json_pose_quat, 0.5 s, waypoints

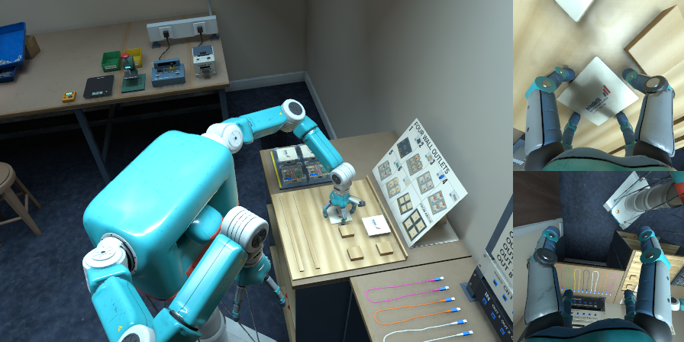R 381 -173 1314, 0 0 -100, 0 100 0, 126, tips 0 -73 123, 72 0 123, 0 72 123, -72 0 123. L 363 510 842, 0 0 -100, 60 -80 0, 89, tips 0 51 123, 51 0 123, 0 -51 123, -51 0 123. Base. Camera 682 -598 2170, -38 62 -69, 88 47 -7
{"right": {"position": [0.381, -0.173, 1.314], "rotation": [0.001, 0.000, -1.000, 0.000], "gripper": 0.126, "thumb": [0.000, -0.073, 0.123], "index": [0.072, 0.000, 0.123], "middle": [0.000, 0.072, 0.123], "ring": [-0.072, 0.000, 0.123]}, "left": {"position": [0.363, 0.510, 0.842], "rotation": [0.001, 0.949, 0.314, 0.001], "gripper": 0.089, "thumb": [0.000, 0.051, 0.123], "index": [0.051, 0.000, 0.123], "middle": [0.000, -0.051, 0.123], "ring": [-0.051, 0.000, 0.123]}, "base": [0.000, 0.000, 0.000]}

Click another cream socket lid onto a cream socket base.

{"right": {"position": [0.382, -0.172, 1.314]}, "left": {"position": [0.363, 0.512, 0.841], "rotation": [0.002, 0.949, 0.314, 0.001], "gripper": 0.068, "thumb": [0.000, 0.046, 0.123], "index": [0.044, 0.000, 0.123], "middle": [0.000, -0.044, 0.123], "ring": [-0.045, 0.000, 0.123]}, "base": [0.000, 0.000, -0.001]}
